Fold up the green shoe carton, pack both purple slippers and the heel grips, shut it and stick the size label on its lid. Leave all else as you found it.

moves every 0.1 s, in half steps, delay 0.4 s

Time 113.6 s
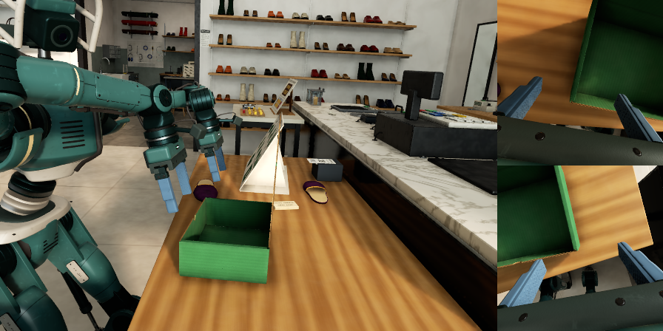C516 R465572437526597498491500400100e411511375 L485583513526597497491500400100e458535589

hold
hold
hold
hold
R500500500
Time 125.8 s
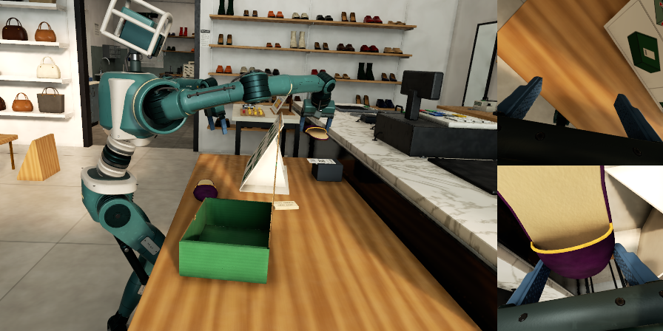C516 R565556614500584554400501498087e508519536 L472583687521597514557500418100e402535727

R379488497
R382516491501492501500e472510438
R386540489501484501500e477518447
R396564487500478503500
R402580487499472501500
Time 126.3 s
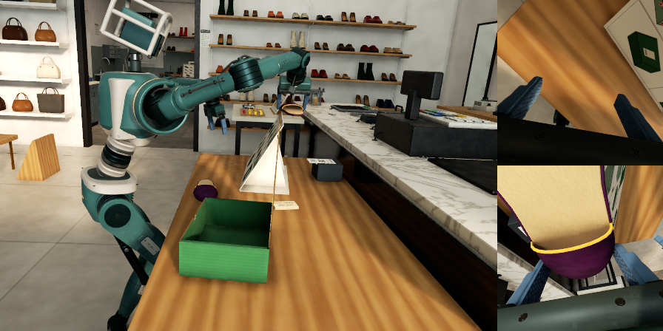C516 R539542616500584554400501499087e500512523 L472583687521597514557500418100e402535727

R403588488500470500500
R402586487501470501500
R403584486500470503500e493530478
R410580487499472501500e496520486
R446548492500482500500
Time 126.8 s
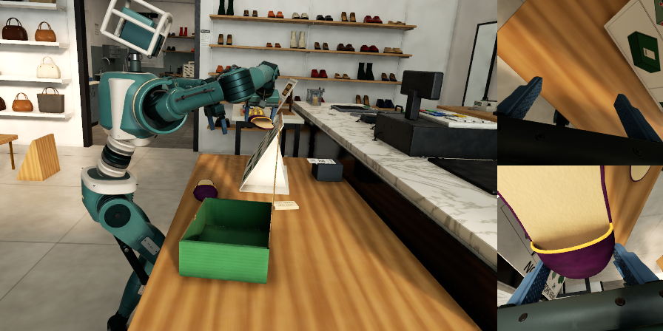C516 R510560613489584553403501478087e496520511 L472583687521597514557500418100e402535727

hold
hold
R501498501
B499500499
B491500496
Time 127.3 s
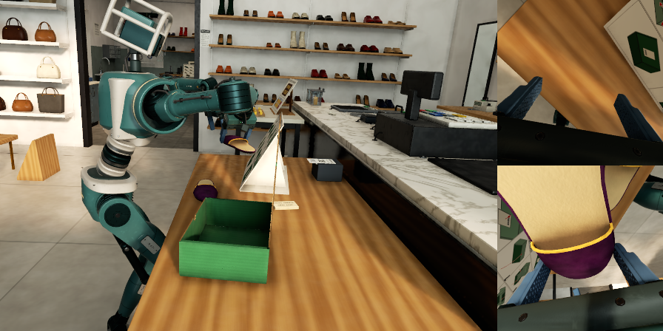C516 R492576610478584550409500459087e495526508 L472583687521597514557500418100e402535727

B478499489
B463499481
B451500476
B446500474
B447500473
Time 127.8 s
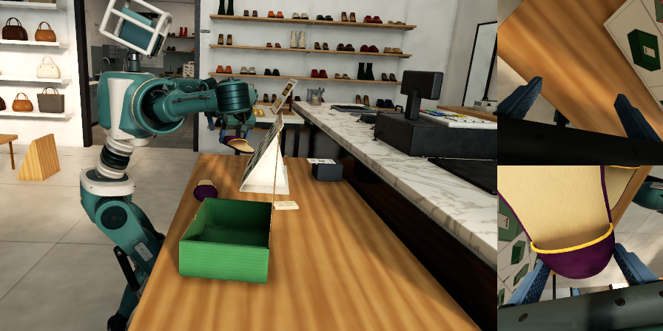C516 R490576607478584550408500461087e490526504 L470583684521597514556499417100e401535725

B453500476
B463499481
B477499488
B491499495
B498495493
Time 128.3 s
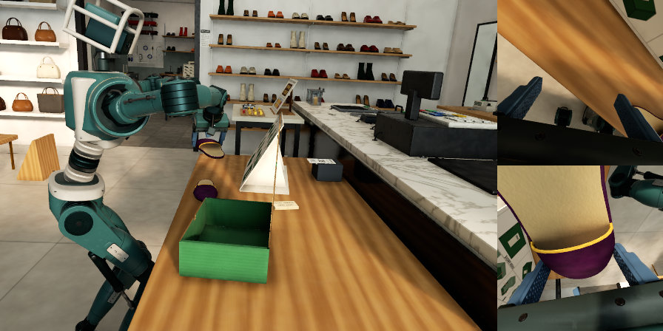C516 R465576583484584552405500470087e456526481 L453583662523597512547500412100e389535710

B497487485
B493479476
B490474471
B489473470
B490476473
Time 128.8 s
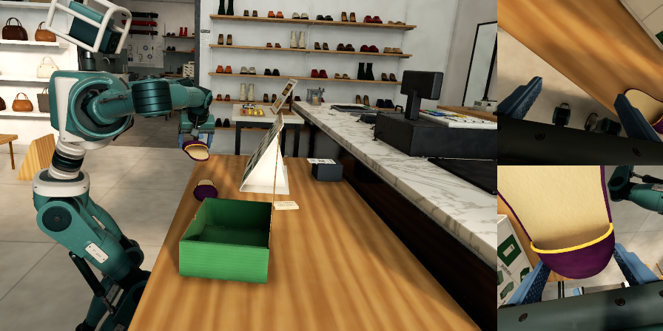C516 R460576574486584552403500474087e446526472 L452583654523597511544499410100e389535703

B493482479
B497491489
B499495495
B498492491
B496484482
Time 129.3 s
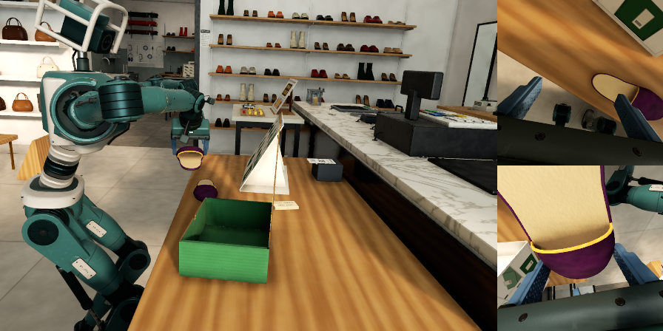C516 R459576549492584554401500484087e435526450 L459583629524597509534500406100e402535686

B494476475
B494472471
B494472471
B495477476
B496483483
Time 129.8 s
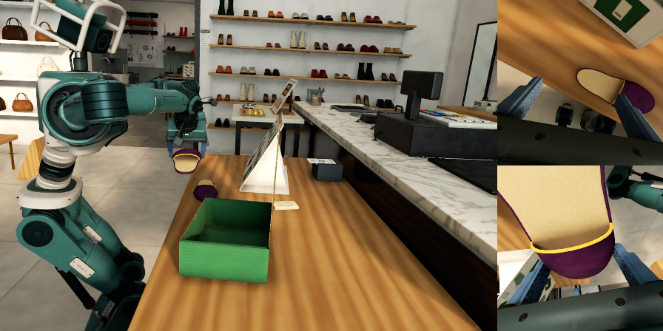C516 R458576537495584554401500490087e429526439 L463583617525597507529499404100e409535676

B498492491
B504496495
B515492491
B528483483
B539475476
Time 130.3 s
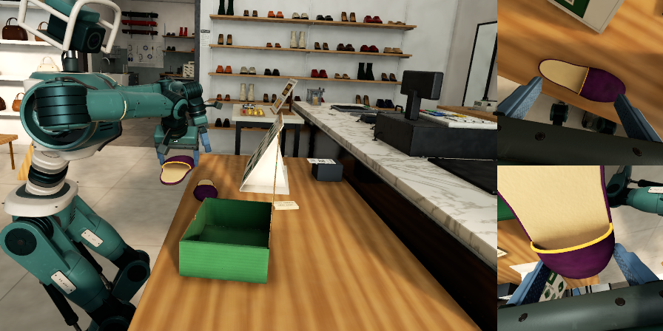C516 R457576517499584555400500498087e419526423 L467583597525597505521500402100e419535661

B545470472
B544470472
B539474475
B531480481
B519488488
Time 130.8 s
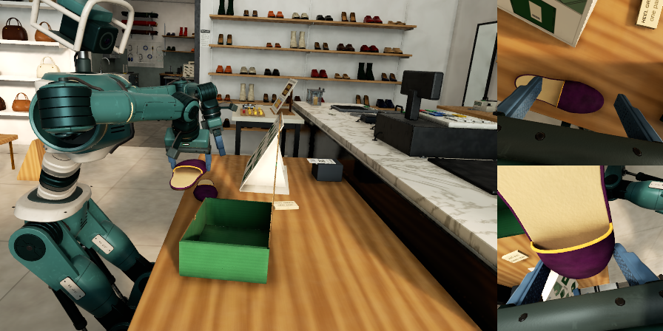C516 R472576504503584554400500505087e428526411 L488583582526597503514499401100e444535649

hold
hold
hold
hold
hold
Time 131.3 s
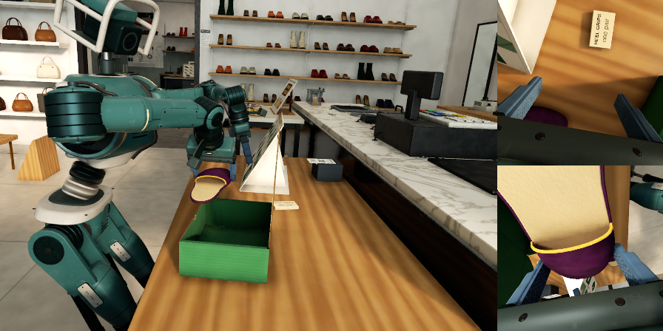C516 R485576489506584554401500511087e435526400 L506583566525597502508500400100e466535636

hold
hold
hold
R523528502
R546558506
R553568507
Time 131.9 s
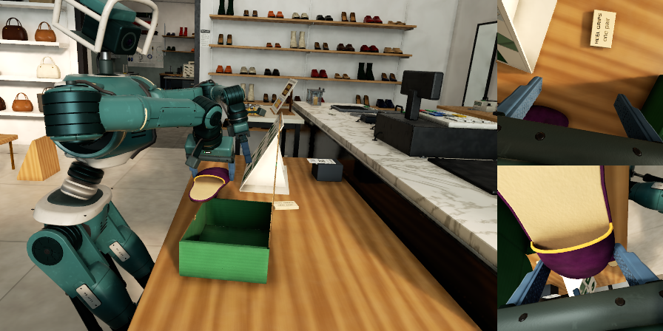C516 R484576490506584554401500511087e435526400 L505583567526597502508500400100e465535636

R550562504500500500500
R530538503
R510512501
hold
hold
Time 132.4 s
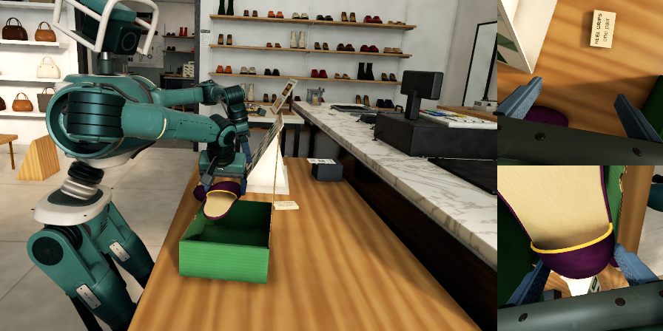C516 R495589491505584554401500510087e445527405 L505583567526597502508500400100e465535636

hold
hold
hold
R499498501
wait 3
R531536493500494500500
R555574487500488500500e548520527
R541602491e545532524
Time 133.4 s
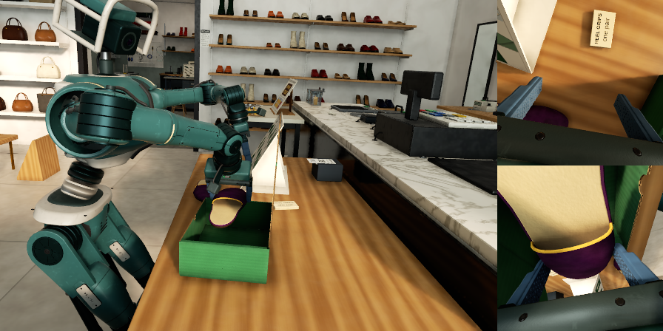C516 R496591491506584554401500511087e446527405 L505583567526597502508500400100e465535636

R512608495e534538519
R499590499499500499500
R499562499499500499515
R499532499
hold
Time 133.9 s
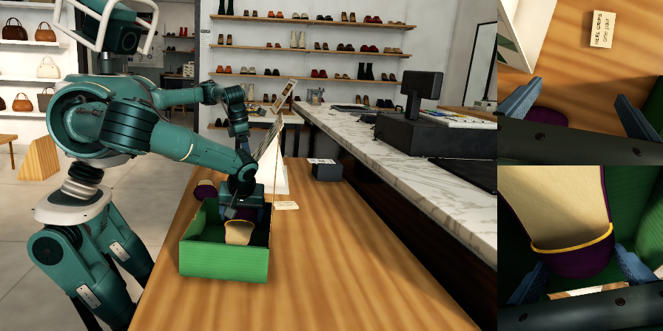C516 R504611490503584555400500505087e455534410 L505583567526597502508500400100e465535636

hold
hold
hold
hold
hold
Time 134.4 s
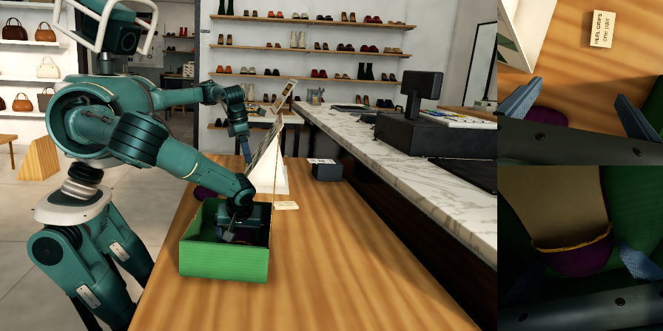C516 R504619490503584554400500505102e457537411 L505583567526597502508500400100e465535636

R501448501 L499456528
R500396500 L499412558
R486382504 L495398568
R474396509500500500508e466460483 L496406564
R463422529e483464495 L498442538
R456452558500498503500e511468515 L499482513
R467480588501496501500e543468539
R479500607500494500500e570468565
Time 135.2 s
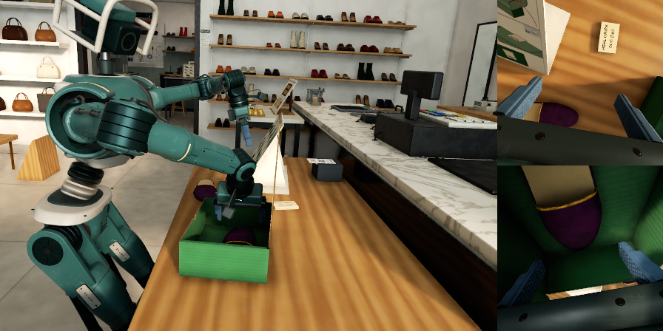C516 R502599490503584554400501505102e450529407 L505565579526597502508499400100e457528644

R474514616500494500500e578470581
R465520614501496501500e572474588
R461524613501496501500e568474601
R459524611501496501500e560474613
R459524611503496500500e549472622
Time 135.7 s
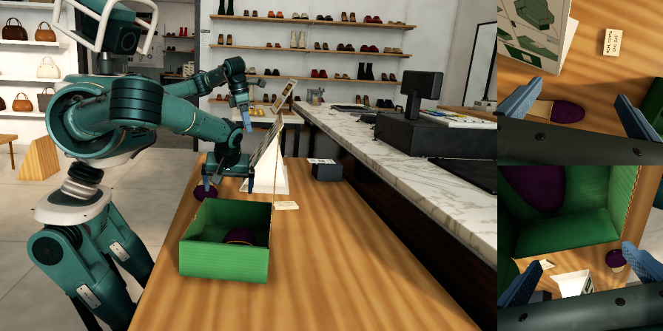C516 R493590512501584554400500502110e463519420 L505560582526597502508500400100e456527644

R461524610501494499500
R461524610500494500500
R462524611500496500500
R461526613501496499500
R462524611501496499500e500512623
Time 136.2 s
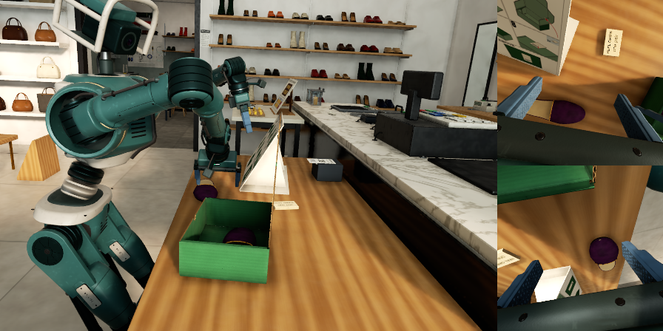C516 R482597543499584554400500498110e478512452 L505560582526597502508500400100e456528644

R461524613500496500500e492522617
R465522605503496500500e493538595
R480514565e497536554
R498502520
hold
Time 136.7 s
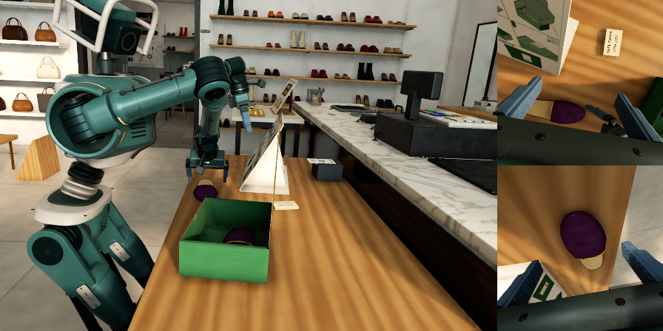C516 R470604574496584554400500494110e480515487 L505560582526597502508500400100e456528644

hold
hold
hold
R501502499 L500498500
hold
